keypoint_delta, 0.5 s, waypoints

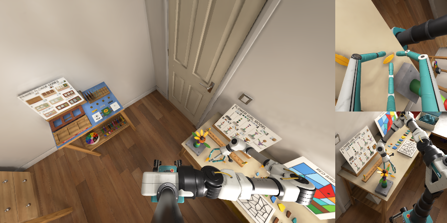R 387 1099 120, -48 82 -30, -81 -28 51, 37, tips 0 -25 200, 21 12 200, -21 12 199. Base. Camera 1155, -1 87 49, 100 1 0

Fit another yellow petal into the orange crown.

R476539512506499496509501483t500501500i500500500m499501500 B500500500
